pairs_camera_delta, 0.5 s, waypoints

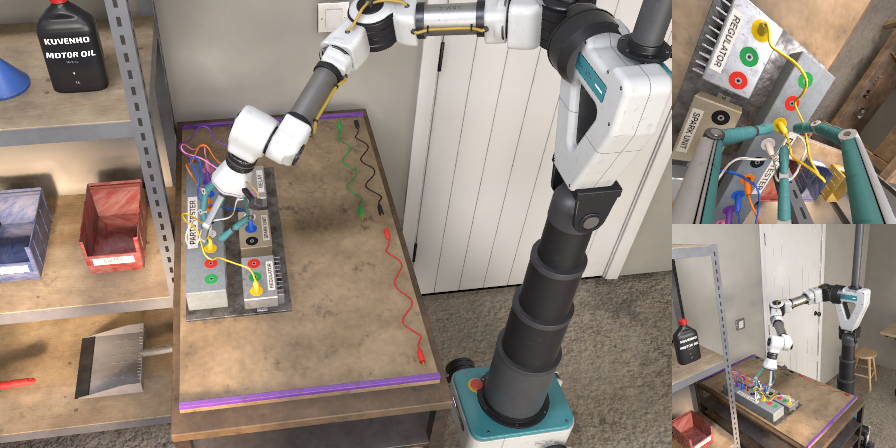R -270 23 1566, -38 70 60, -91 -19 -36, 34, tips 0 -24 200, 20 11 199, -20 12 199. Base. Camera 1229, 2 -72 -70

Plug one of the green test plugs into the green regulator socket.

position x=+44 y=-102 z=-79 rotation rx=+1.3 ry=+12.6 rz=-6.0 grip=-1 thumb thumb_x=+0 thumb_y=+1 thumb_z=+0 index index_x=+0 index_y=+0 index_z=+0 middle middle_x=+0 middle_y=+0 middle_z=+0 | base forward=+0 left=+1 turn_left=+0.0
